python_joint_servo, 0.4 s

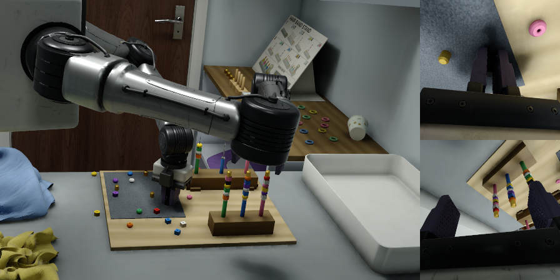R joints 84 45 -93 110 83 -85 20, 491 -199 246, 0 0 -100, -70 71 0, 94. L joints 64 22 -108 103 59 -70 -46, 386 48 27, 0 0 -100, 69 -72 0, 12. Torso joints 409. Base. Camera -179 -1295 831, 41 82 -39, 91 -40 11
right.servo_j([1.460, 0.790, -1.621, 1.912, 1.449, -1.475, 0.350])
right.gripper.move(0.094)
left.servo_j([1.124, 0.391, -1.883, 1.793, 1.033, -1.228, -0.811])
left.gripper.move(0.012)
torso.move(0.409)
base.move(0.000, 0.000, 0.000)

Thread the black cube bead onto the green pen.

left.servo_j([1.136, 0.396, -1.877, 1.811, 1.042, -1.240, -0.806])
left.gripper.move(0.007)
